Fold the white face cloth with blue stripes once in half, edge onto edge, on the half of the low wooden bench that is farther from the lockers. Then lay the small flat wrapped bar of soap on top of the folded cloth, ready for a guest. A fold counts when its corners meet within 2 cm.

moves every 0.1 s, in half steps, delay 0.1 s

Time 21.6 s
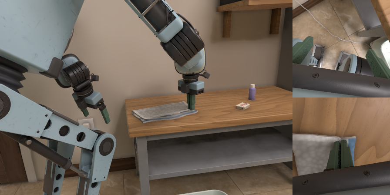C518 R545591482503600503560500420009e524514409 L443587456514593534584508446110e388529498

R500502500
hold
R501498498
R502496492
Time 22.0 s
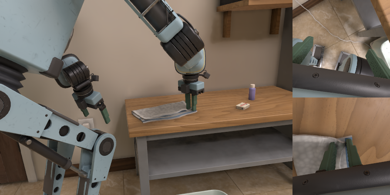C518 R545591482503600503560500420022e524514409 L443587456514593534584508446110e388529498

R507496483e511492484
R509496473
R510494470
R509494473
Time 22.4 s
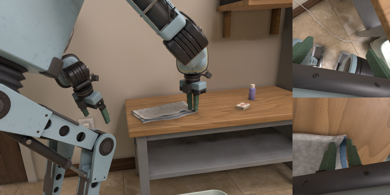C518 R546590476503600503560500420022e526512404 L443587456514593534584508446110e388529498

R506482487500500500510
R496464505
R496452515
R495452519
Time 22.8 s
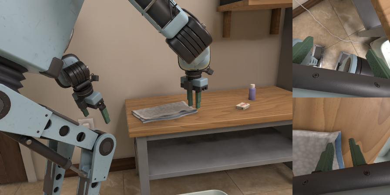C518 R546583476503600503560501420032e528511402 L443587456514593534584508446110e388529498

R494466515
hold
R499498502
hold
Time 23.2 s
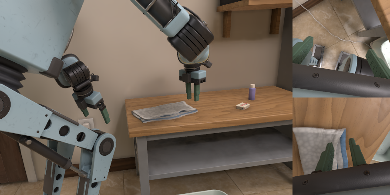C518 R546579478503600503560500420032e529510402 L443587456514593534584508446110e388529498

hold
R479502494501508498500
R456504488501516498500
R431504479501524498500
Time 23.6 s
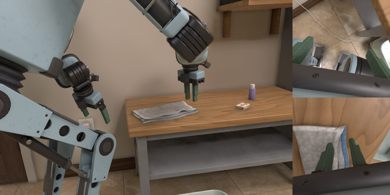C518 R541579477504600503555500417032e527511400 L443587456514593534584508446110e388529498

R416506475501530498500
R406508472501532498500e467524468
R406508472501534496500e464524472
R406508472501534496500
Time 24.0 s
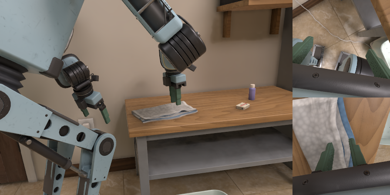C518 R521581471507600502534500406032e520517393 L443587456514593534584508446110e388529498

R406506472501534498500
R408506473501534498500
R414506475501532498500
R433506480501524498500
